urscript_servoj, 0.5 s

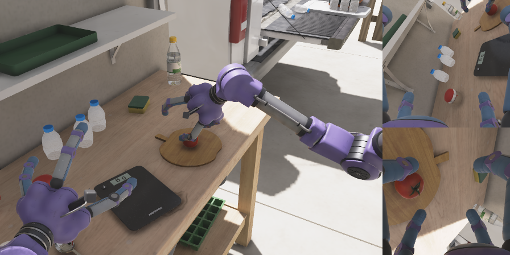R joints 16 28 104 41 -91 92, 709 -458 991, 69 -20 -70, 29 -81 51, 117, tips 0 -68 179, 68 0 179, 0 68 179, -68 0 179. L joints 32 1 78 109 -91 40, 727 15 1109, 28 -96 -7, -95 -27 -15, 195, tips 0 110 179, 110 0 179, 0 -110 179, -110 0 179. Camera 255 466 1608, 36 -77 -54, -91 -42 -1
servoj([0.2857, 0.4968, 1.8187, 0.7152, -1.5858, 1.6135]) # right
rq_move(102) # right
set_thumb([0.000, -0.068, 0.179]) # right
set_index([0.068, 0.000, 0.179]) # right
set_middle([0.000, 0.068, 0.179]) # right
set_ring([-0.068, 0.000, 0.179]) # right
servoj([0.5668, 0.0250, 1.3587, 1.8998, -1.5928, 0.7031]) # left
rq_move(0) # left
set_thumb([0.000, 0.110, 0.179]) # left
set_index([0.110, 0.000, 0.179]) # left
set_middle([0.000, -0.110, 0.179]) # left
set_ring([-0.110, 0.000, 0.179]) # left

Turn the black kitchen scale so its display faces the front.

servoj([0.3882, 0.4458, 1.8260, 0.8918, -1.8043, 1.3825]) # right
rq_move(0) # right
set_thumb([0.000, -0.134, 0.162]) # right
set_index([0.135, 0.000, 0.163]) # right
set_middle([0.000, 0.135, 0.163]) # right
set_ring([-0.135, 0.000, 0.163]) # right
